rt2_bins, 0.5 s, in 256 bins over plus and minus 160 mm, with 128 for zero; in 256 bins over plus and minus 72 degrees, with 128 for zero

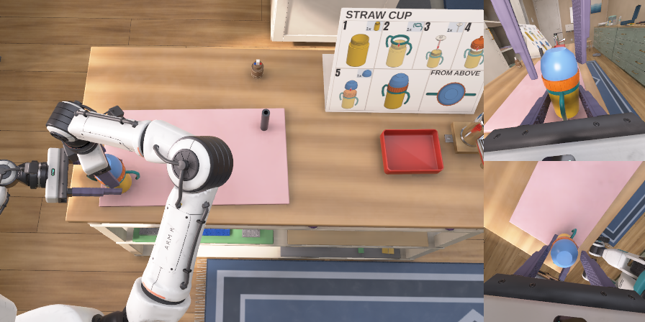R 451 -235 137, 0 -1 -100, -100 -5 0, 84. L 449 -240 58, -30 -90 -33, -95 31 0, 66. Camera -8 -388 1177, 31 -14 -94, -39 -92 0

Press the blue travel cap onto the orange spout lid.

0 128 128 190 128 128 128 56 129 131 129 128 128 128 55
